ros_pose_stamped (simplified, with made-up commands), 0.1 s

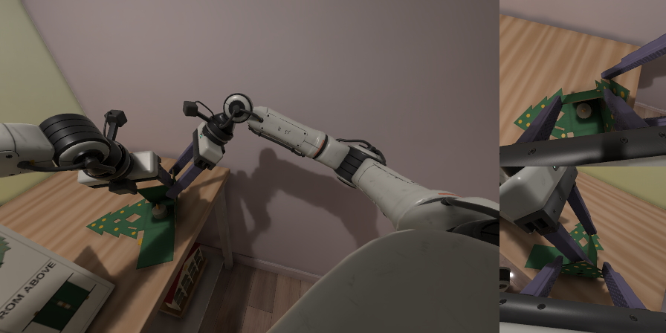R 550 -116 113, 28 65 -70, 92 -39 0, 78. L 582 -65 100, 47 -25 -84, -44 -90 2, 84. Base. Camera 138 -53 452, 62 -48 -62, -61 -79 0
right_pose: {position: {x: 0.5503, y: -0.1156, z: 0.1128}, orientation: {x: -0.770, y: -0.509, z: -0.322, w: 0.211}}
right_gripper: {position: 0.0783}
left_pose: {position: {x: 0.5815, y: -0.0652, z: 0.0998}, orientation: {x: 0.936, y: -0.214, z: 0.269, w: 0.074}}
left_gripper: {position: 0.0843}
base: {forward: 0.0000, left: 0.0000, turn_left: 0.000}

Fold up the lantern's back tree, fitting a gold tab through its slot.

right_pose: {position: {x: 0.5507, y: -0.1154, z: 0.1125}, orientation: {x: -0.770, y: -0.509, z: -0.322, w: 0.210}}
right_gripper: {position: 0.0735}
left_pose: {position: {x: 0.5788, y: -0.0633, z: 0.1044}, orientation: {x: 0.930, y: -0.227, z: 0.257, w: 0.129}}
left_gripper: {position: 0.0845}
base: {forward: -0.0001, left: 0.0000, turn_left: 0.000}
